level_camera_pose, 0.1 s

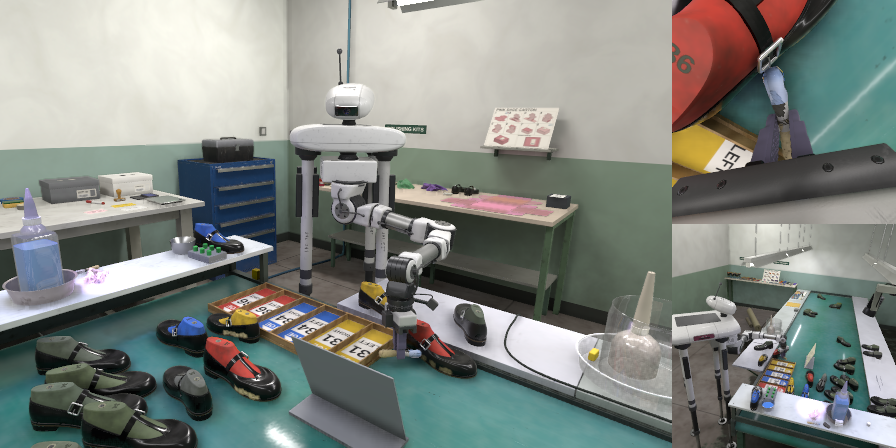R 178 592 1001, 2 100 -9, 22 -10 -97, 14. Base. Camera 1326, 0 24 97, 100 -2 0
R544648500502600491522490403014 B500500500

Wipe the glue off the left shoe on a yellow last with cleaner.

R548649494502600492523492403000
